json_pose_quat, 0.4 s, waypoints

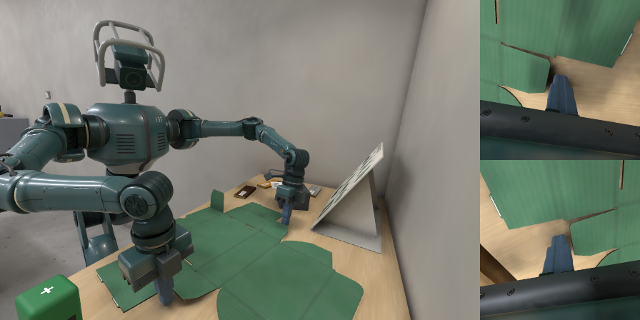R 584 -186 17, 0 13 -99, -1 99 13, 0. L 589 240 15, 0 -13 -99, -1 99 -13, 0. Base. Camera 897 -364 360, -64 74 -22, 75 66 6
{"right": {"position": [0.584, -0.186, 0.017], "rotation": [0.001, -0.007, 0.998, 0.066], "gripper": 0.000}, "left": {"position": [0.589, 0.240, 0.015], "rotation": [0.001, 0.005, -0.998, 0.066], "gripper": 0.000}, "base": [0.000, 0.000, 0.000]}

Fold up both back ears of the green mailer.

{"right": {"position": [0.583, -0.171, 0.026], "rotation": [0.000, -0.007, 0.995, 0.101]}, "left": {"position": [0.589, 0.225, 0.023], "rotation": [0.003, 0.005, -0.995, 0.101]}}
